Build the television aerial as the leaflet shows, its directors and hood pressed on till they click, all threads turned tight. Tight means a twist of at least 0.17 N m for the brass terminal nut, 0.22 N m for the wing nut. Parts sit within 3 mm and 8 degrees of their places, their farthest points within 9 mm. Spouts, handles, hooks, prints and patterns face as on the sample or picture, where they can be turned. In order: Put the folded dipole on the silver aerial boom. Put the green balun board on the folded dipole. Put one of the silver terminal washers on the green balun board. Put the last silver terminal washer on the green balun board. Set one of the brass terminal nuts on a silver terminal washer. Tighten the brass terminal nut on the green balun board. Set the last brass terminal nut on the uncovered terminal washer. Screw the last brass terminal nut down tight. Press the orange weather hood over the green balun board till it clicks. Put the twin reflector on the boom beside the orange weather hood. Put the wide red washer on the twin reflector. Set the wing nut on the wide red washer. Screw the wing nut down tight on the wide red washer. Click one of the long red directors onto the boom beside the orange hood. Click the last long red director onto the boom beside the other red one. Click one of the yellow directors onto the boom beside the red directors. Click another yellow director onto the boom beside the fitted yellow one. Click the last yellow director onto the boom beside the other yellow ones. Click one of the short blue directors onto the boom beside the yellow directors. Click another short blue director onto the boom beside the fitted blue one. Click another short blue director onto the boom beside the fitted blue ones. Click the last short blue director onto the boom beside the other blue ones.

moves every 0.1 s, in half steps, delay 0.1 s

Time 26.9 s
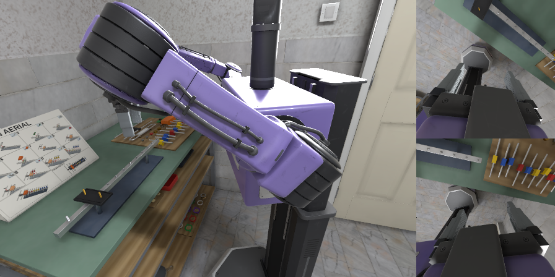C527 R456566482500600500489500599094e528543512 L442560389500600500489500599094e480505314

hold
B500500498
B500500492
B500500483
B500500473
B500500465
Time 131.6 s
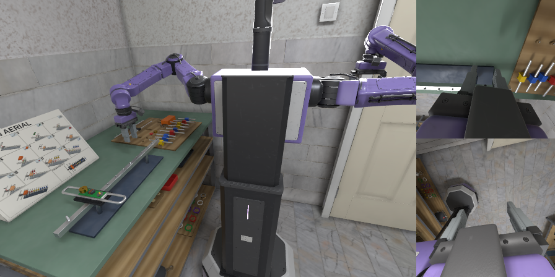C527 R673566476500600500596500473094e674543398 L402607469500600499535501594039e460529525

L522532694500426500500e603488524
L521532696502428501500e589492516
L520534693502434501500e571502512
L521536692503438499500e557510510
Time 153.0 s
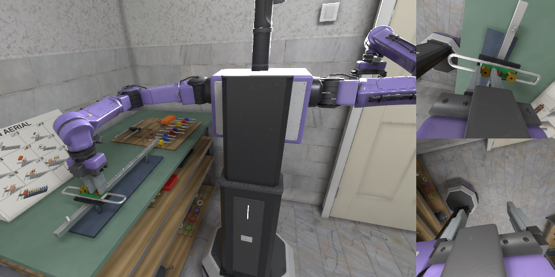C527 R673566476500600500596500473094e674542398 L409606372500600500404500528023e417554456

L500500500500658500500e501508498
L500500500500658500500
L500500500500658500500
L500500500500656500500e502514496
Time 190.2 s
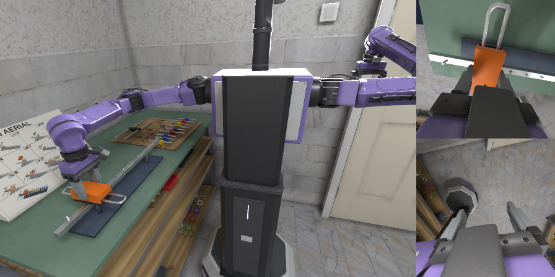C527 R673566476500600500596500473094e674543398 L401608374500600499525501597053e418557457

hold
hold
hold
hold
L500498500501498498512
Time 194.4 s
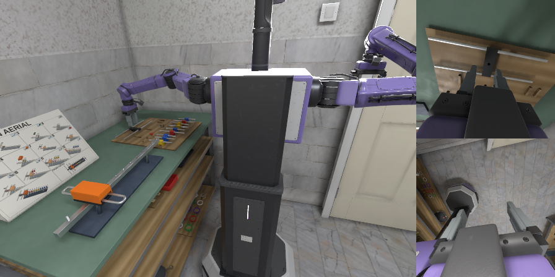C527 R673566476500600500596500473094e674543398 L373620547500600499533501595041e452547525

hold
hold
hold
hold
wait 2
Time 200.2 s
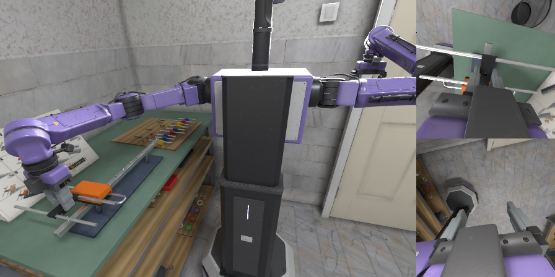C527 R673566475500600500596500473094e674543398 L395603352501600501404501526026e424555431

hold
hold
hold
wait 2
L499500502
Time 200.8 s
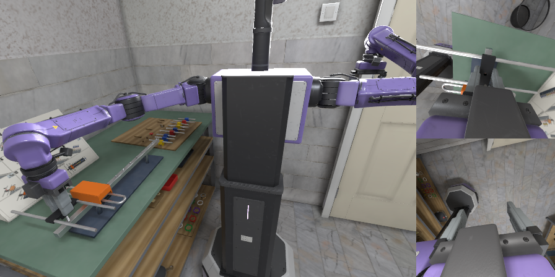C527 R673566476500600500596500473094e674543398 L395604351500600500403500525026e426555428

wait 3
L500502500
L498506499498502499500
L498510499
L500514500
L499514502
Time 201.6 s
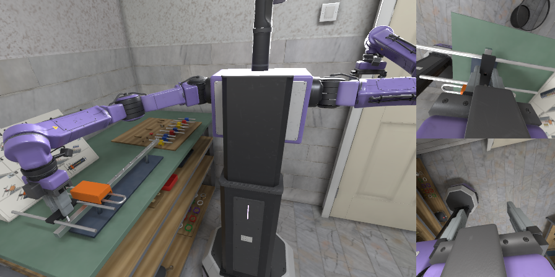C527 R673566476500600500596500473094e674543398 L395605351500600500403500526026e426555429

L499514502
L500514500
L500514500
L500514500
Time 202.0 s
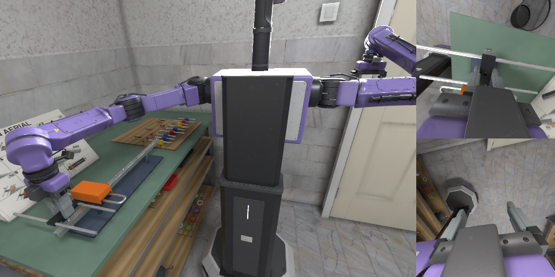C527 R673566476500600500596500473094e674543398 L394607351500600500404500526026e426556429

L500514500
L500514500
L500514500
L500514500
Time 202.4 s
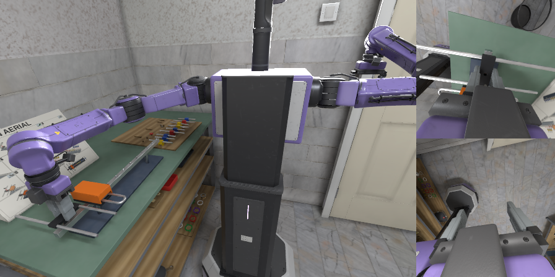C527 R673566476500600500596500473094e674543398 L395610351500600499404501526026e426557429

L500514500
L500514500
L500514500
L500514500
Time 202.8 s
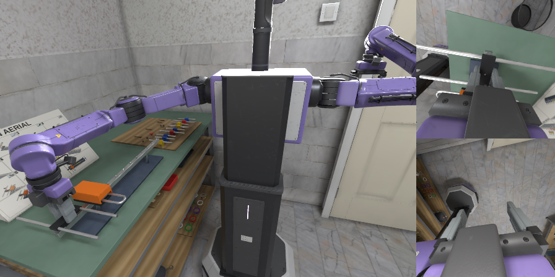C527 R673566476500600500596500473094e674543398 L395612351500600500404500526026e426558429

L502514501
L500514500
L500512500
L500510500
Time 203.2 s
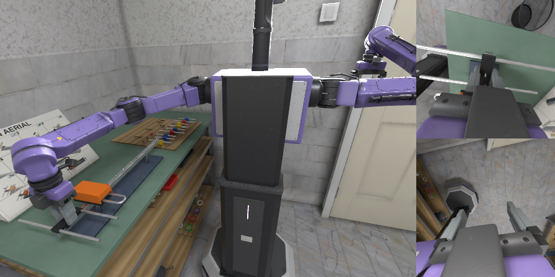C527 R673566476500600500596500473094e674543398 L395614351500600500404500526026e426559429

L500500500
hold
hold
hold
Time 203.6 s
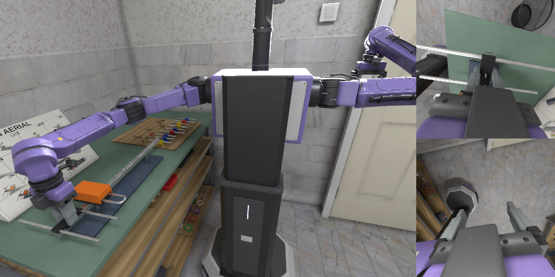C527 R673566476500600500596500473094e674543398 L395614351500600500404500526026e426559429

hold
hold
L500500500500500500512
hold
hold
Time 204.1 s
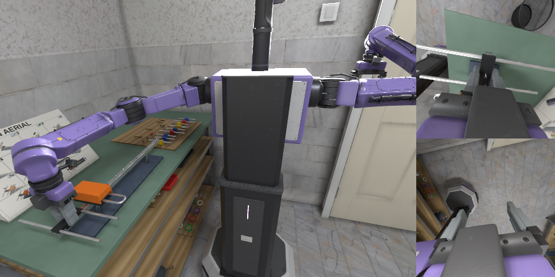C527 R673566476500600500596500473094e674543398 L395614351500600499404500526038e426559429

hold
hold
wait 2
L501478503
L500454511
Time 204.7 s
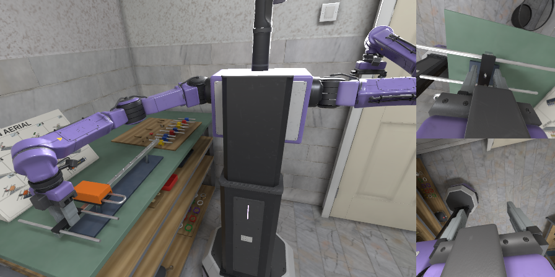C527 R673566476500600500596500473094e674543398 L395614351500600499404500526038e426559429

L501422536500504500500
L504402570500508500500
L507404611500516500500e457470621
L511422647501522498500e458478652
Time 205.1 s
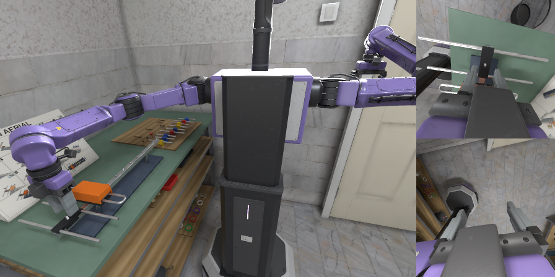C527 R673566475500600500596500473094e674543398 L395605354500600499404500528038e423555434

L511448670503528499500
L513468681503530499500
L515486686503534499500
L517500687501536498500
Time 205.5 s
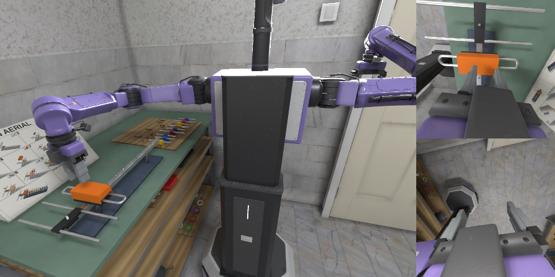C527 R673566476500600500596500473094e674543398 L396595378499600499408500540038e417551459

L516510689501540498500
L516518689502542496500
L515524686503544497500
L515528686503544497500
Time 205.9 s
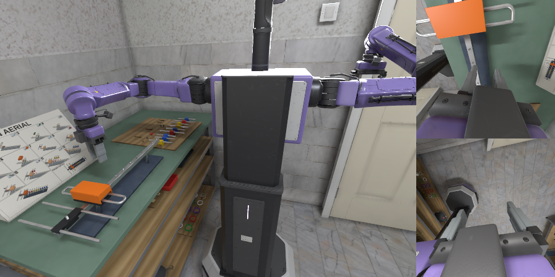C527 R673566476500600500596500473094e674543398 L398595406499600499418500557038e421548487

L516530685503544499500
L516534685501544498500
L516536685501546498500
L516538685501546498500
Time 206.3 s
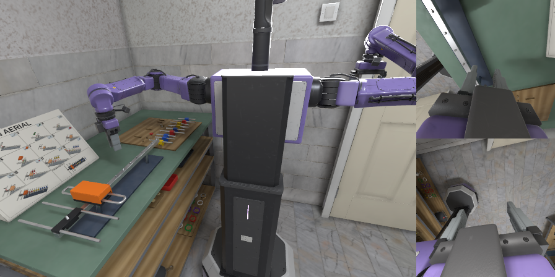C527 R673566476500600500596500473094e674543398 L399600435500600500433500574038e436545511

L515540682501546498500e634502593
L515542682500544500500e633506575
L513544681500542500500e629508560
L513544681502542501500e624504547
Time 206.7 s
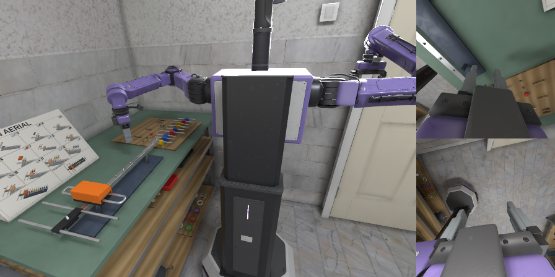C527 R673566476500600500596500473094e674543398 L401606463500600499453500588038e456545527

L513544681503540499500e612506535
L513544681503538499500e600506525
L513544681503536499500e588514518
L514544679502532501500e580512512
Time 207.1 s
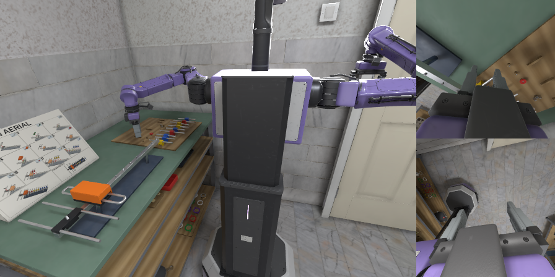C527 R673566476500600500596500473094e674544398 L403612491500600500473500596038e474546533

L513540666500528500500e560514507
L512532648500524500500e549510504
L508522618502518501500e530508502
L507516587
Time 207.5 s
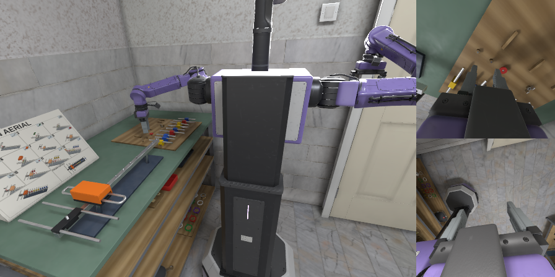C527 R673566476500600500596500473094e674543398 L405619517500600499489501599038e485548535

L503508552502506501500
L502504525
hold
hold
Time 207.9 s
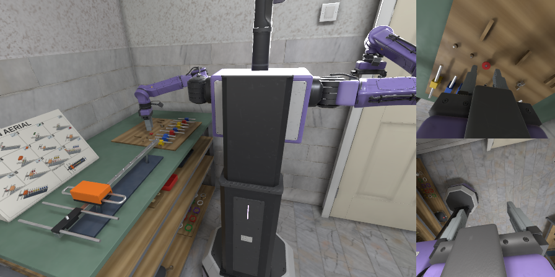C527 R673566476500600500596500473094e674543398 L405621528500600500494500600038e487549535

hold
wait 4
L500510500
L498522499
L498534499
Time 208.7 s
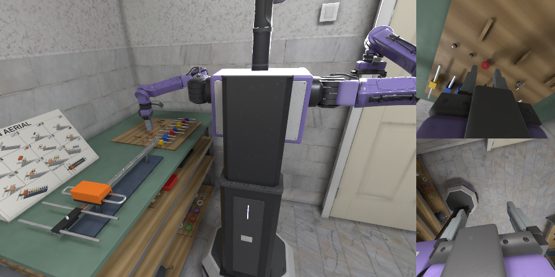C527 R673566476500600500596500473094e674543398 L406621528500600500494500600038e488549535

L498538499
L500536500
L500530500e494518499
L500522500e498520499
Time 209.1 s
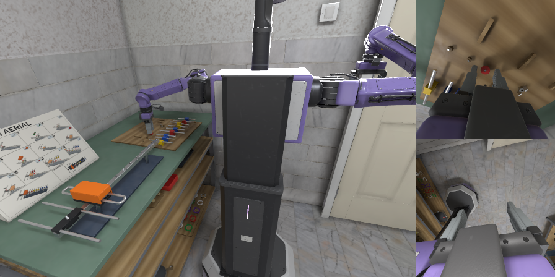C527 R673566476500600500596500473094e674543398 L405627528500600500494500600038e487551535

L500514500
hold
hold
hold
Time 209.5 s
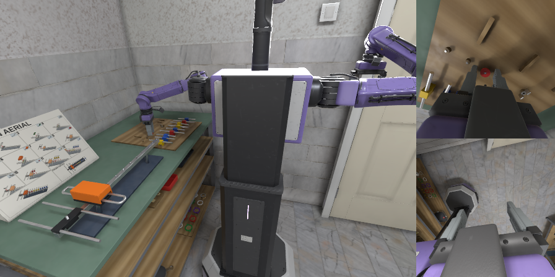C527 R673566476500600500596500473094e674543398 L405629528500600500494500600038e486553535

L500500500500500500462
hold
hold
hold
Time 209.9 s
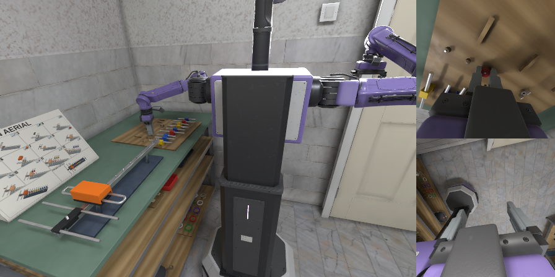C527 R673566476500600500596500473094e674543398 L405629528500600500494500600020e487553535

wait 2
L500484496
L499466488
L497448457
L495438423e487472499
L492434380e477476498
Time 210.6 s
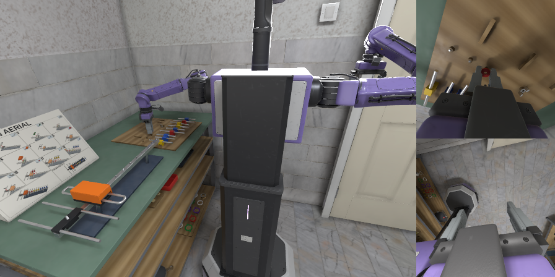C527 R673566476500600500596500473094e674543398 L405626527500600500494500600020e487551535

L489434353499502497500e458480496
L489436335499504497500e443486494
L490438327e426488489
L490442322500506500500e413494483
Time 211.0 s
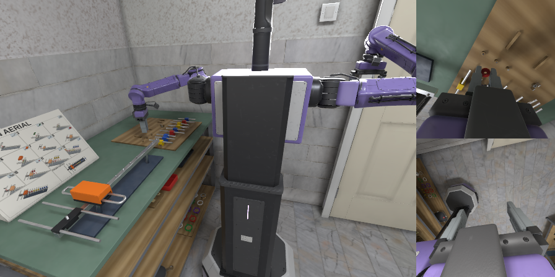C527 R673566476500600500596500473094e674543398 L404615507500600500495500600020e482547535

L489446320500506500500e401498477
L489450320498506499500e388504467
L489452320498506499500e376504453
L488454317497506501500e369506439
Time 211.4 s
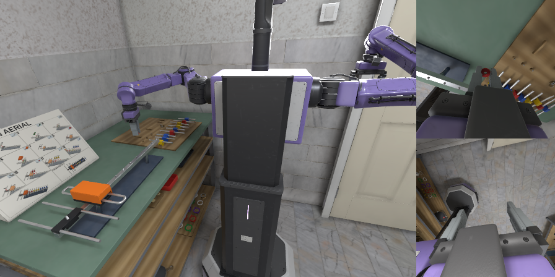C527 R673566476500600500596500473094e674544398 L402607479500600501498499600020e467546531

L488458317497506501500e367508425
L489460315497506501500e367504410
L489464315500506500500e368504393
L489468315500506500500e374504375
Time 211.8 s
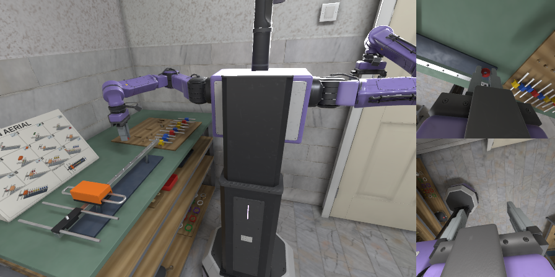C527 R673566476500600500596500473094e674543398 L400600451500600500501500600020e447547521

L489472315500508500500e386504363
L488476313497508501500e398508351
L488480313497508501500
L489486311497506501500
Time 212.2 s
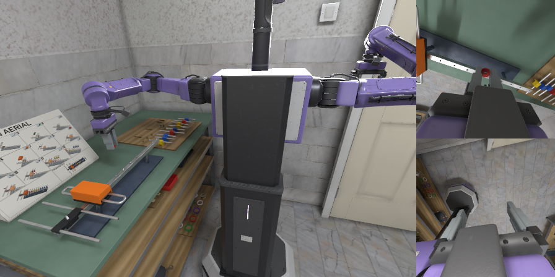C527 R673566476500600500596500473094e674543398 L399595423501600501505499600020e428548501

L488492313499506502500
L488502313499506502500
L486510312
L487524314497504501500
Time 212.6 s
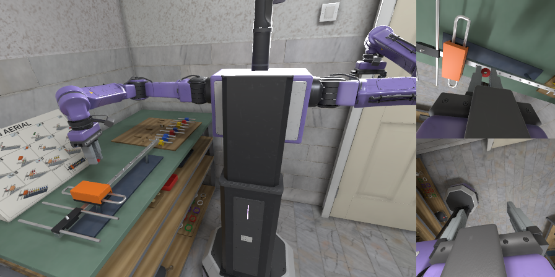C527 R673566476500600500596500473094e674543398 L397594394501600501509499600020e418549474

L487536319497504501500e518512319
L486548336e532518332
L489558359498504504500e541522350
L490558395e541524385
